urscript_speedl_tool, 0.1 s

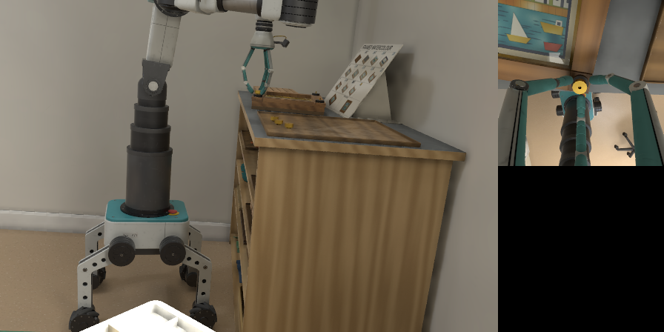R 46 149 1766, 0 100 0, -41 0 -91, 32, tips 0 -22 199, 20 12 200, -19 11 199. Base. Camera 1016, 2 23 97, 100 -8 0

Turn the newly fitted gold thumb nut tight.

speedl(in_tool([0.004, -0.005, -0.003, 0.00, 0.01, -2.24]), a=5)
rq_move(208)
set_thumb([0.000, 0.000, 0.000])
set_index([0.000, 0.000, 0.000])
set_middle([0.000, 0.000, 0.000])
set_base([0.000, 0.000, 0.00])
